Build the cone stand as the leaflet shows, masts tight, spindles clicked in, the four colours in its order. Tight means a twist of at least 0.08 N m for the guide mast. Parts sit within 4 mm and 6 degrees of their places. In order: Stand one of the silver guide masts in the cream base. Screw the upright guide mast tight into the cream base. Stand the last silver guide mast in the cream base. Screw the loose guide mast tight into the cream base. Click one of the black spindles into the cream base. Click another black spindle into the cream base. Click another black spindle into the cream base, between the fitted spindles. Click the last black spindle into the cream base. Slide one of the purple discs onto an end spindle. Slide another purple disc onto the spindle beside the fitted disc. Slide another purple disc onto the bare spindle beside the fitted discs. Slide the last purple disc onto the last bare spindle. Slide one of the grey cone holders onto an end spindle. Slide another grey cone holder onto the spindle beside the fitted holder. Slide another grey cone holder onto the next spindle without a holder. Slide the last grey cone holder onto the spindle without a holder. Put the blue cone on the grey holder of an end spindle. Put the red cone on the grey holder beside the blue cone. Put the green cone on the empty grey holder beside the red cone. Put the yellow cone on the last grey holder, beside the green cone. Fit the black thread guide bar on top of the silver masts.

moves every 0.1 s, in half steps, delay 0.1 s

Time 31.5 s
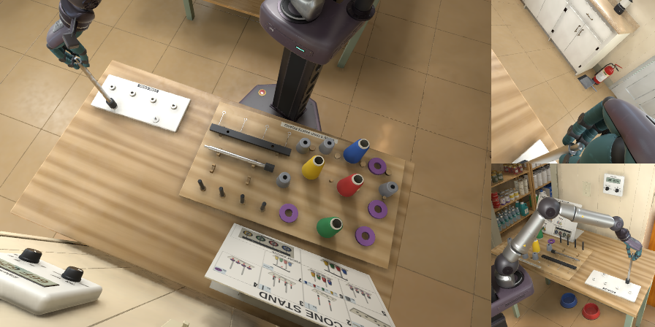C570 R392654381501600501401501488007t516535625i521560626m504554625r487551622l473553609e495570420

R502496501499512502500t500513495m501497499
R501498503500554500500t500514495i499491497m500497498r500499500l500499500
R502496501500596500500
R502496501502626501500m500497499l500499500e511560377
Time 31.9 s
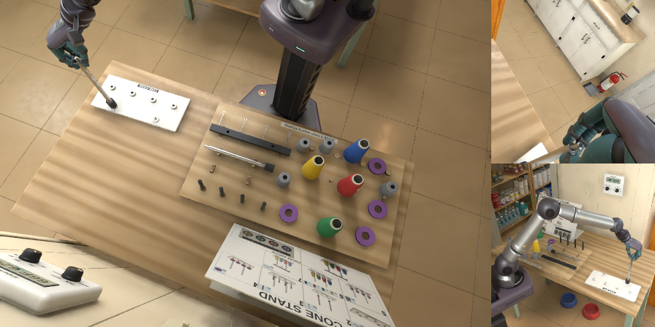C570 R392654381501600500400501499005t515536625i521559626m504552625r487550622l473552609e497572413

R499494502502638501500t501513496
R501494503503640504500
R501494503504632502500t502511497i500493498
R503496504504598502500t501505499i500498500m500499500
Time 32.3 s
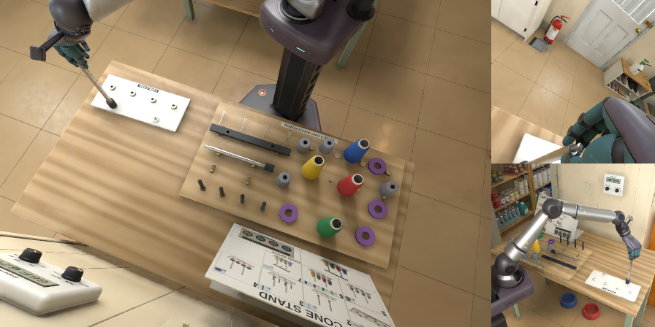C570 R392654381500600500425501566005t513535625i521558626m504553625r487550622l473552609e493586397

R503496504502552501500t501500500i500502500m500501500r500501500l500501500
R503496504500486500500t501498500i500504500m500503500r500503500l500503500
R502498505498430499500t501496499i500506499m500505499r500506500l500506500
R503498504498388499500t502496499m500509500r500513500l500510500
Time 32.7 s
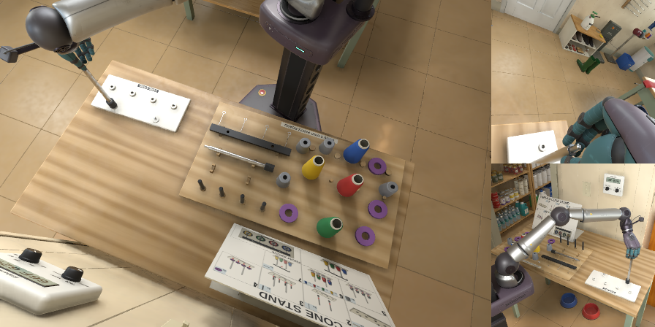C570 R391654381500600501443499582011t513532625i521560626m504555625r487552622l473554609e492589396

R504500502500366500500t502502499i500497500m500502500r500505500l499505500
R504500500500358500500t501502500i500496500m500496500r500495500l500496500
R504502500500358500500i500495500m500495500r500495500l500496500
R503498499499382502500i500494500m500495500r500494500l500495500
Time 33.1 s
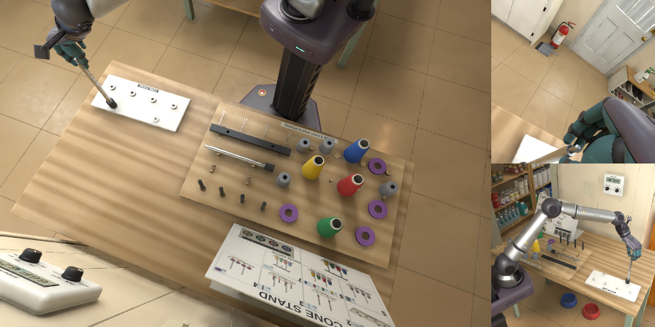C570 R392654381501600500404501526011t515532624i521560625m504557625r487555622l472557609e497573410

R502494501498424504500i500499500m500495500r500497500l500497500
Rt500502500i499498499m500500499
Rt501507498i499496498m500500499
R504498500499520502500t501511497i499494498m500500499
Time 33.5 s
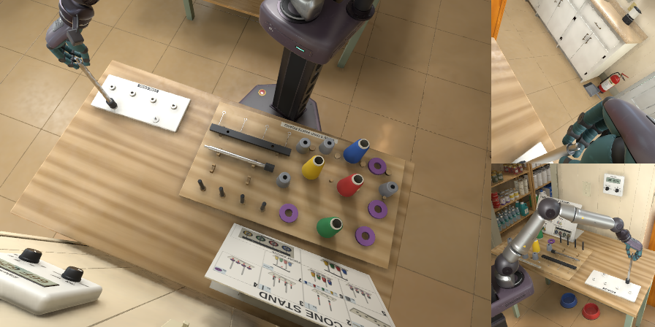C570 R391654381500600501401500486009t515533625i521559626m504552625r487552622l472554609e495570420

R504498500500562500500t501506498i500496498m501500500
R503498499500604500500i500494498e520540389
R500496500500630500500t501505499
R500496500501642503500t502506498i500493498m500499499
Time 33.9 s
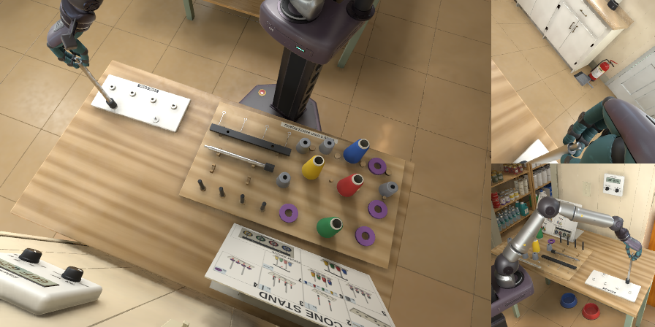C570 R392654381501600500402501518006t514535624i521559625m505554624r487551622l472553609e497574407

R500496500503640504500t503508498m499498499
R502496501504628502500t502507499i499496499m500499500
R502496501502590501500t501502500i499500500m500500501
R504498502502540501500t501499500i500502500m500502500r500501500l500501500
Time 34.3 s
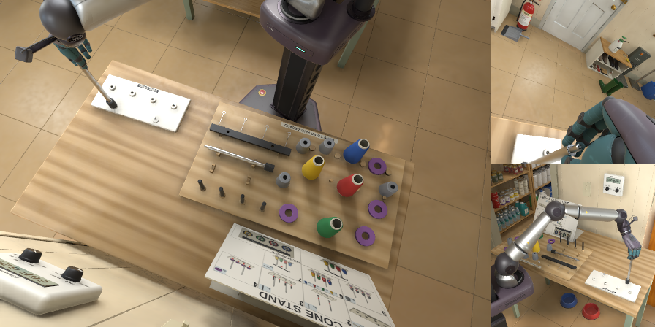C570 R391654381500600500439500579007t512534624i521558625m504553624r487551622l472553609e491591395

R503498504500474500500t501497500i500504500m501504500r500504500l500504500
R503498504500420500500t501497500i500504500
R503498504500382500500
R504498502500364500500t502507500i500495500m499497501r500497500l500497500
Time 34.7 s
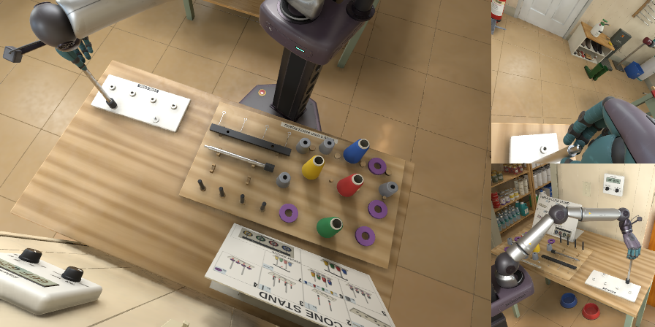C570 R391654381500600500430500571014t513531624i521562625m505557625r487555622l473557609e495583398

R504500500500358500500i500495500r500496500l500496500
R504500500500360500500t502505500i500495500m499496500
R504498502500390504500i500498499m500500499
R501496503500432504500t500507498i500495498m500499499
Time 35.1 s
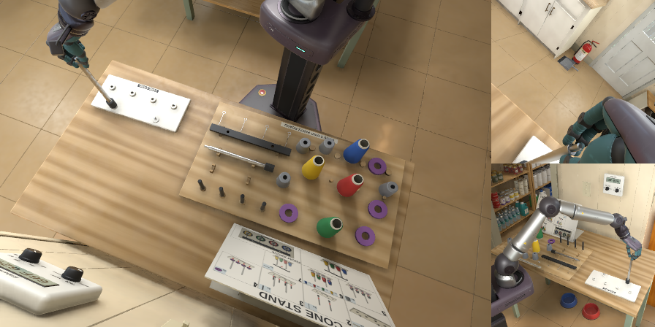C570 R392654381502600501400502504007t515535625i521559626m504554625r487551622l473553609e496571416

Rt500511496i499493497m500499499
Rt499512496m500498499
Rt499508497i499494498
Rm500499500
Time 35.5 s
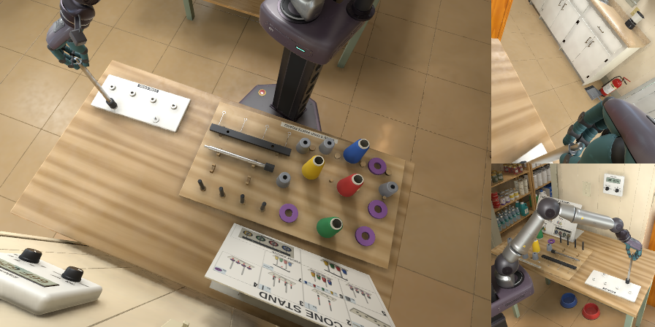C570 R392654381500600501401500484006t515536624i521559625m504553625r487551622l473553609e495570420

R501496503498512499500
R502498501498550499500
R502496501500590500500e520532402
R502496501500622500500
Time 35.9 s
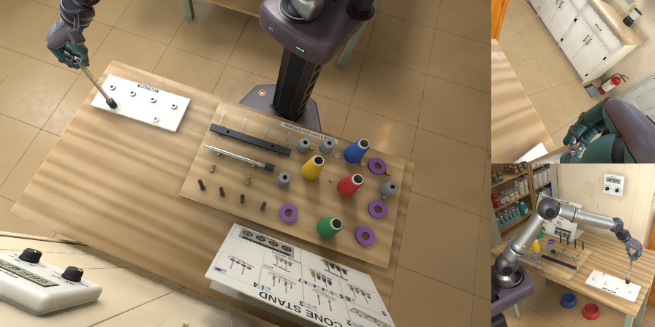C570 R392654381501600500400501496006t514536624i521559625m504553625r487551622l473553609e497571413

R501494503502638501500t501509497i500493498
R501494503503640504500t502510497m500498499
R501494503504636502500
R502496501504604502500t501505499i500498500m500499500
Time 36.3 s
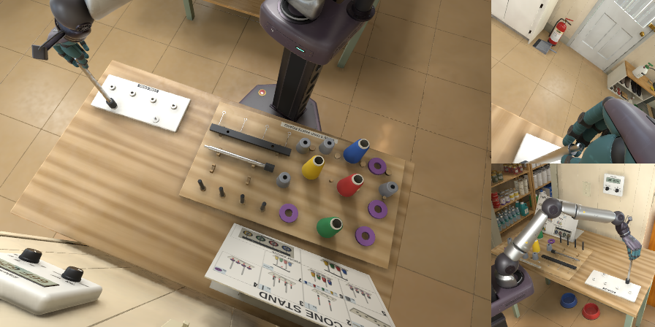C570 R392654381501600499423501563006t513535624i521558625m504553625r487551622l473553609e494585397

Rt501500500i500501500m500501500
R503496504500500500500t501498500i500504500m500503500r500503500l500503500
R503496504500440500500t501496500i499506500m500505500r500505500l500505500
R503498504500396500500i499504500m500504500r500505500l500505500
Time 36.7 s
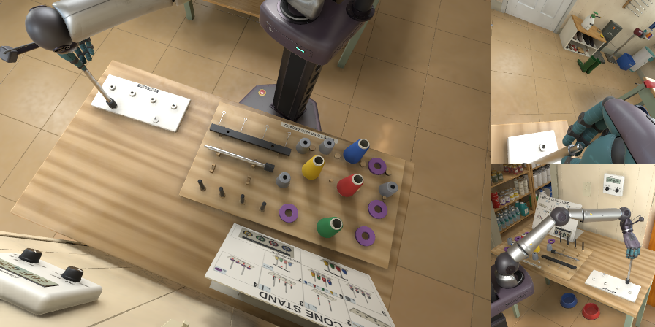C570 R391654381500600500445500583011t513533625i521560625m504556625r487552622l473555609e492590395

R505500503500368500500i500501500
R505502503500358500500t502508500i500494500m500495500r500496500l500496500
R504502502500358500500t502507500m500495500r500495500
R504498500499376502500t502507500i500494500m500495500
